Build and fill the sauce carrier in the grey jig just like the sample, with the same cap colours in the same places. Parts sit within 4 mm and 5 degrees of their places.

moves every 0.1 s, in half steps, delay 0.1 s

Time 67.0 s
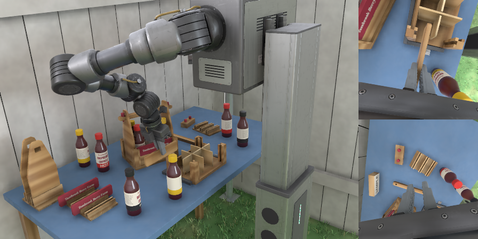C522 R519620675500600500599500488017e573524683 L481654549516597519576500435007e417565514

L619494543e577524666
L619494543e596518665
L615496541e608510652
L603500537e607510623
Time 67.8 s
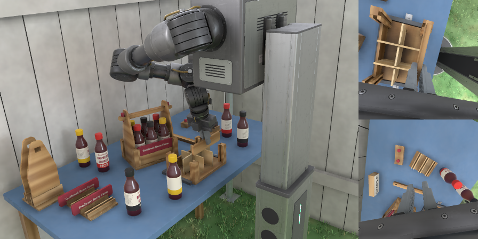C522 R519620675500600500599500488017e573524683 L520654563516597519576500435007e449572559

Le503504500
hold
hold
L500500500
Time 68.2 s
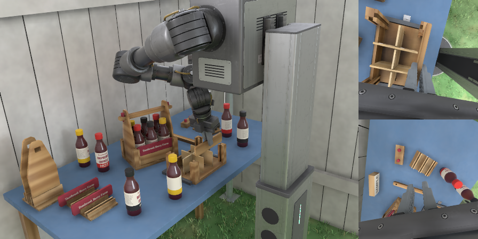C522 R519620675500600500599500488017e573524683 L521655563517597519576500435007e450573559

L500506500
L497518500
L497524500
L499526498
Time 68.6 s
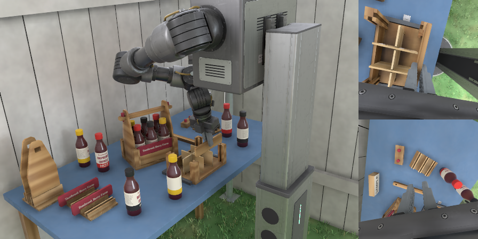C522 R519620675500600500599500488017e573524683 L521657564517597519576500435007e449575557

L499526498
L500530497
L500540500
L500554500
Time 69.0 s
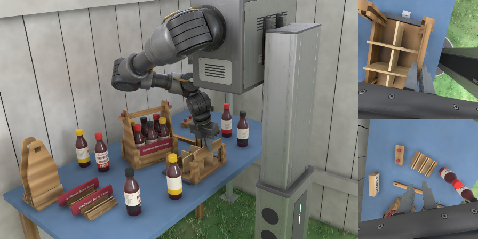C522 R519620675500600500599500488017e573524683 L521662563517597519576500435007e448579553

L500562500e497544461
L500564500e499540464
L499554498e500534468
L500538500e499524478
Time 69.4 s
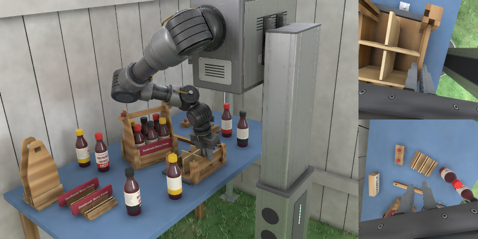C522 R519620675500600500599500488017e573524683 L521676564516597519576500435007e448589545

L500518500
hold
hold
L500500500500500500513
